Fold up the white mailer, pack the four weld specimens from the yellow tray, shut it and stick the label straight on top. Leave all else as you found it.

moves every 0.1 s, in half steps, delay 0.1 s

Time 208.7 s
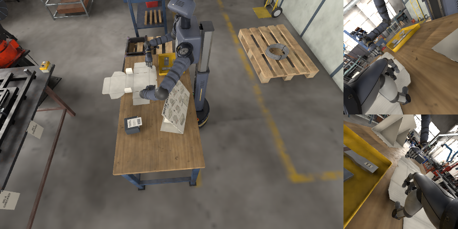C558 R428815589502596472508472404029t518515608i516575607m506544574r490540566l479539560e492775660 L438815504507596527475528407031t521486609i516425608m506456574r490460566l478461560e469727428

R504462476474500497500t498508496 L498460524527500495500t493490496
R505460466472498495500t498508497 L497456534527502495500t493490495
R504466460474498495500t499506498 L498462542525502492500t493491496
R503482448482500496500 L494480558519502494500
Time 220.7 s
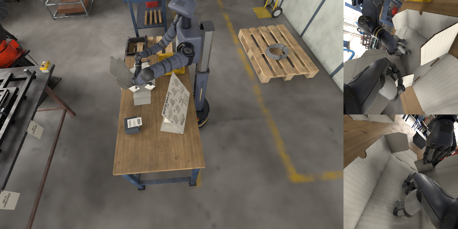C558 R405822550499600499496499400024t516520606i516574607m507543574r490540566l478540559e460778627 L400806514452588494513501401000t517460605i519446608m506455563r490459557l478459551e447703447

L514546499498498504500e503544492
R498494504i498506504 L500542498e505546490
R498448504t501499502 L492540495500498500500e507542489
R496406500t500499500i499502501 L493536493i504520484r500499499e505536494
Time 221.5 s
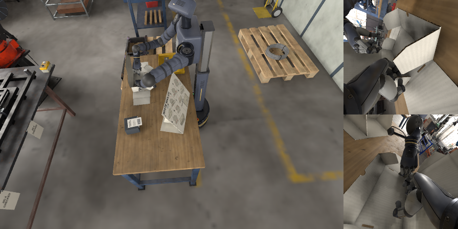C558 R406795553498600493498493400032t516515609i515580610m507543574r490540566l478540559e456773633 L402813514450586493515501401000t517461604i520447606m506455562r490457556l478458551e448711445

R508480561469486505500t500492511i500507512
R510504565467486507500t500493510i500507510
R510514565465484507500t500491508i500507506
R508520565465484507500t500494506
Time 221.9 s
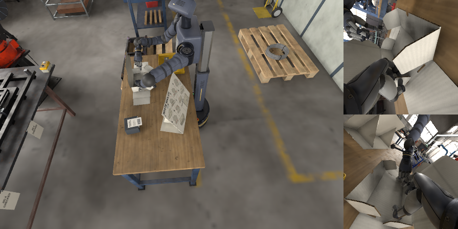C558 R408792565495596472509472404044t516507620i515589622m507543574r490540566l478540559e464774643 L402813514450586493515501401000t517461605i520447606m506455562r490457556l478458551e448711445

R506520563465486507500t501489504i500510502
R505516549473488505500t501495502i500503501
R501512528486494503500t500490499i500509499
R497508510494498499500t499491498i500507498
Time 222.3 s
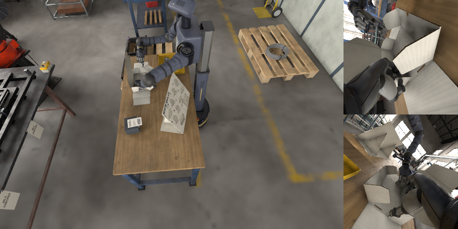C558 R411795576493587450520452414059t516497625i515598625m507543574r490540566l478540559e475776650 L402813514450586493515501401000t517461605i520447606m506455562r490457556l478458551e448711445

hold
hold
hold
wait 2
R494504497
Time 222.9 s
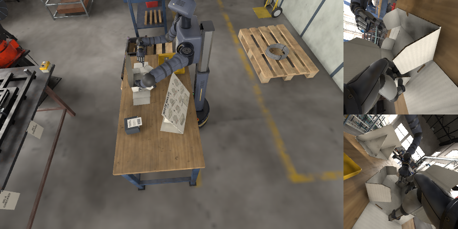C558 R411795577494586449520451415069t515488623i515601625m507543574r490540566l478540559e476777650 L402813514450586493515501401000t517461604i520447606m506455562r490457556l478458551e448711445

R492504497
hold
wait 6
Rt505503501i501506498m500500501
Rt531521502i503515494m499499515r500499505l500500501
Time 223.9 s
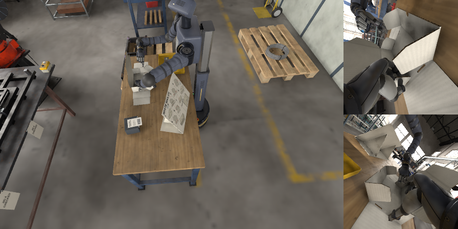C558 R410795577494586449520451415069t515488623i515601625m507543574r490540566l478540559e476777650 L402813514450586493515501401000t517461604i520447606m506455562r490457556l478458551e448711445

Rt555551491i507529485m497529545r498509535l500500517
Rt554578471i509536476m497581544r494551554l493521541
Rt520589454i509529477m499602514r493595532l481564537
Rt487570460i506517484m501577486r494589501l479577512
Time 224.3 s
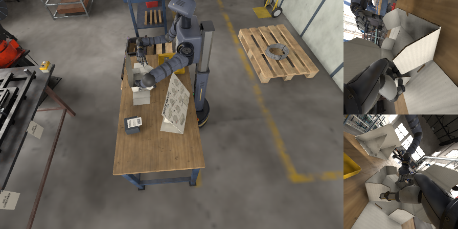C558 R410795577494586449520451415050t578549607i523633608m503594627r486565615l477547591e476777650 L402813514450586493515501401000t517461604i520447606m506455562r490457556l478458551e448711445

Ri502505494m501534482r498556478l487560487
Ri501503496m500511491l497523486
Rt492505498i500501498m500506494r500509492l502508493
R504510498499498508500i500503496m500505495l501504495
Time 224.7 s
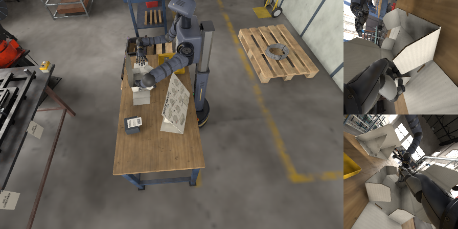C558 R410795577494586449520451415028t559602575i526641600m504649607r482641601l459619590e476777650 L402813514450586493515501401000t517461604i520447606m506455562r490457556l478458551e448711445

R516524500498498524500m500503497
R526538503497498534500r500500499
R528550503496498536500t501500500l500501499
R514560497498498524500
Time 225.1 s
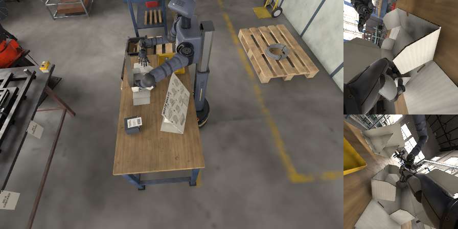C558 R413800577481583448528454416028t556604574i526641600m504653602r482645598l460622585e483779651 L402813514450586493515501401000t517461604i520447606m506455562r490457556l478458551e448711445

R495562493500500500500
R477552492504500480500
R467532493505500468500t498501500
R462520494504500462500
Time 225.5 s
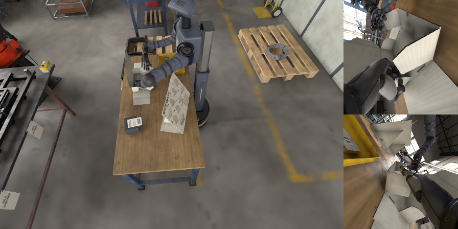C558 R413812576481583448529454416028t557604574i526641600m504653602r482645597l460623585e482781647 L402813514450586493515501401000t517461605i520447606m506455562r490457556l478458551e448711445

R462524494506500460500
R463530492506500460500t500499502
R467536493506500460500
R473540493505500466500 Lt502488494i502511494
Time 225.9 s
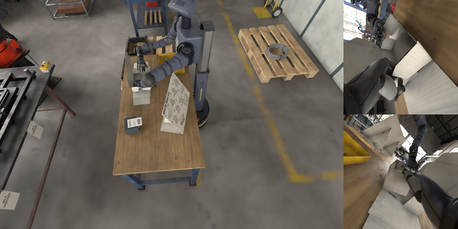C558 R407816575507586450515449415027t555605573i526641600m504653602r482645597l460623585e468778639 L402813514450586493515501401000t517461605i520447606m506455562r490457556l478458551e448711445

R481538492504500476500t499498503 L499520494t500501500i500501500
R491536491503500486500t501498503 L499518494t500502500i500499500
R499534490t502497503 L499514494t500502500i500498500e504516496
R505536492t503497503 L497508494i500498500m500500501e507512493
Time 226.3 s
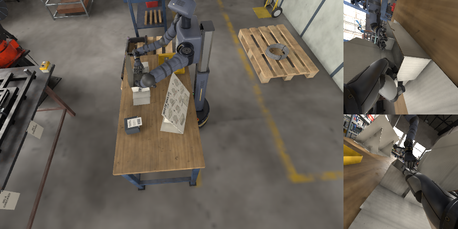C558 R403820573519585450508448415027t554605573i526641600m504653602r482645597l461624583e462777634 L402814514450586493514500401000t517463605i519446606m506455561r490457556l478458551e448712444

R505536494l499498502 L494504495500498500500t500502500i500498500e505504494
Rl498498503 L494500495t500507501i499492501m500502503r500501502l500501501e505500494
Rt502496505 L494498497t501508501i499492501m500501505r500502506l501503503e505498494
Rt502496505l498497503 L496484500t501506502i499492501m500502508l501502505e502484496
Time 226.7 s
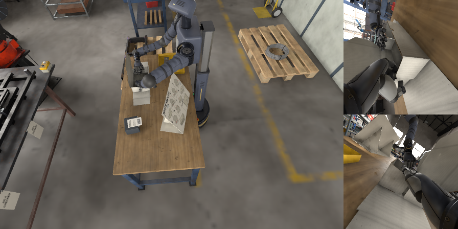C558 R403820572518585450509448415027t554605572i526641600m504653602r482645597l461625583e462777634 L402813513450586492516500401005t516468605i519441606m506456563r490458557l478459551e449712443

Rt502496505l498498502 L496458502t501502501i499496501m500501507r500501503l501501503e502460500
Rt502496505 L497438490503502492500t500502501i499496501m500500506r500500502l500500502
Rt502496506l499497503 L503432470508506481500t500502500m500499504r500500502l500500503
L505440452511508473500t499504500i499496500m500499503
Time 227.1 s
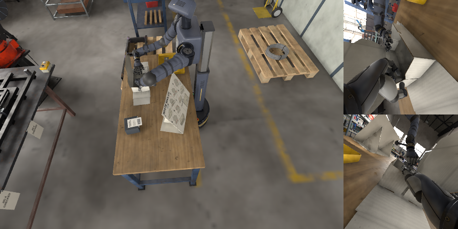C558 R403820572518585450509448415027t553605573i526641600m504653602r482645597l460624583e462778634 L403803511453588495514501401012t517472607i518434608m506457572r490459562l478460555e453700440

Rt502496506 L508462442513510467500r500500502l500500503
Rt503495506l499497503 L508478440514512465500t499504500i499495500r500500502e542496464
Rt503495506 L510486439514512465500t500503500r500500502e540522462
Rt503495506l499498502 L511492431514512465500t500504500i500496500r500500502l501500501e538532466
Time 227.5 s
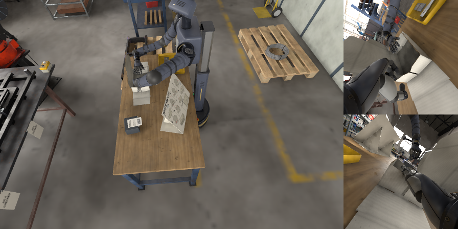C558 R403820572518585450508448415028t555604574i526641600m504653602r482645597l460622586e462777634 L407794500475597507507509401019t516477606i517429608m506456574r490459564l478461559e462698432

Rl499499502 L512502425514512465500i500497500e527544475
L510522419511510471500t500502500e526556477
L507546414508504483500t500501500e524564478
Rl499499502 L505552428503502490500e521558488
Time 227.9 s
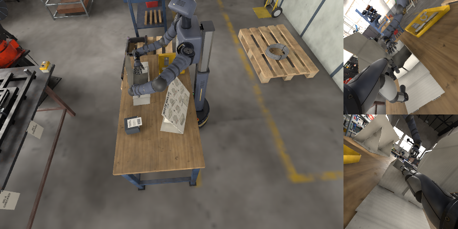C558 R403820572518585450509448415029t556604575i526641600m504653602r482645597l460623585e462777634 L411796483497599517502517401024t517480606i517426608m506456574r490459566l479461559e468710427

Rl500497503 L500534458e513538493
Rl500496504 L495516485
Rl500495505 L494506499
Rl499500499 L494504501
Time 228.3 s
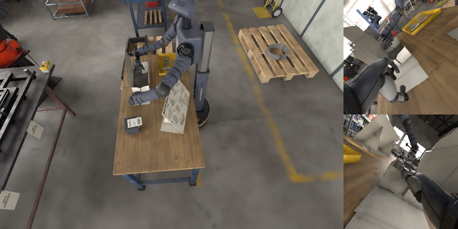C558 R403819572517585450509448415029t556603575i526641600m504653602r482645597l461621588e462777635 L413802475500598518502518402025t517480606i517426608m506456574r490459566l479461559e470715426

hold
Rt502497504l498502496
Rl498501497
Rl498501497
Rt502497504l499501497 L492504503
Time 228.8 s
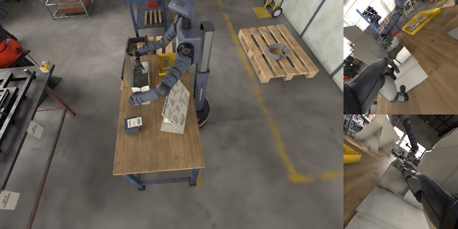C558 R403820572517585450509448415028t556604574i526641600m504653602r482645597l460622587e462777635 L413802475500598517502517402025t517480606i517426608m506456574r490459566l479461559e470715426

Rt503496504l499500497 L488506503
Rl499500497
Rt502496504l499498499
R506536503505500494500t503495506l498502495
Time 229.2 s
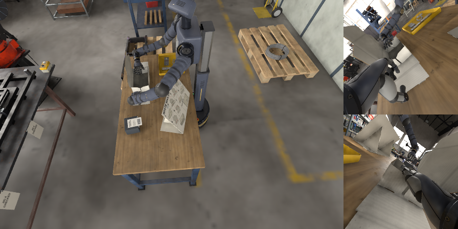C558 R403820572518585450508448415028t556605572i526641600m504653602r482645597l460623583e462777634 L411803475500598517502517402025t517480606i517426608m506456574r490459566l479461559e469715426

Rt502495507l499500500
Rt501495507
Rt501495507l500499504
Rt501495507l500498504 L496520502
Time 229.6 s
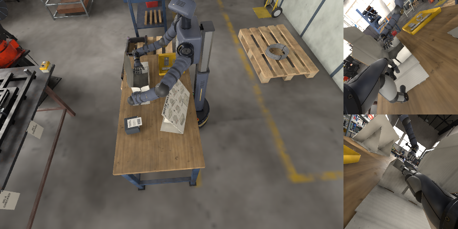C558 R403820572519585451508449414028t555604574i526641600m504653602r482645597l459625581e462777634 L412803475500598517502517402025t517480606i517426608m506456574r490459566l479461559e469715426

Rt503495507 L496564502
Rl500497504 L494588503
Rt501496506 L494572503
Rl500498503 L494546503
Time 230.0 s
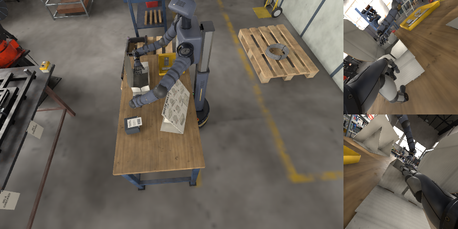C558 R403820572519585451508449415029t558604574i526641600m504653602r482645597l460623584e462777634 L411817476500598518502518402025t517480606i517426608m506456574r490459566l479461559e465723430

Rt500495507 L496534504
Rt500495507l500499501 L495524508
Rl500499502 L494512518
Rt501495506 L493508525
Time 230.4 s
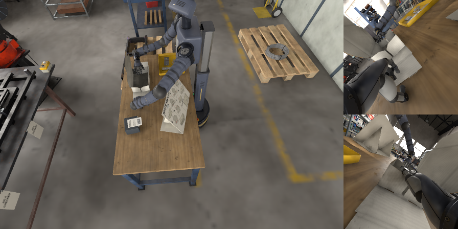C558 R403820572518585451508449415029t555604575i526641600m504653602r482645597l460624584e462777634 L411821477499598517502517402024t516480606i517426608m506456574r490459566l479461559e464726431

Rt500496506 L493508531t500501501
Rl500497504 L493504527
Rt501496505l500497503 L494494521506502499500
Rt501497505l500497503 L496486518510502499500t499498500
